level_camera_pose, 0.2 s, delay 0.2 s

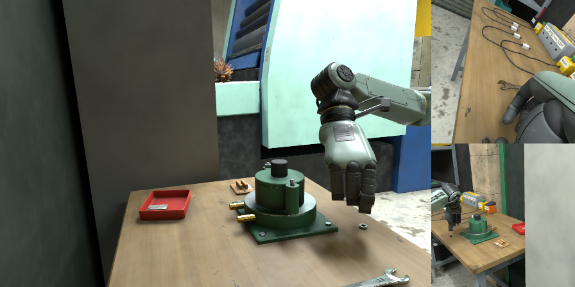R 257 246 510, 10 100 -2, -27 1 -96, 11, tips 22 35 129, 23 77 131, 8 52 90, -13 48 79. Camera 1110, -1 21 98, 100 5 0
R564562377510600498473501404011t500500500i500500500m500500500r500500500

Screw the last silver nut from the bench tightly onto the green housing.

R565565377510599497476500403010i500501500
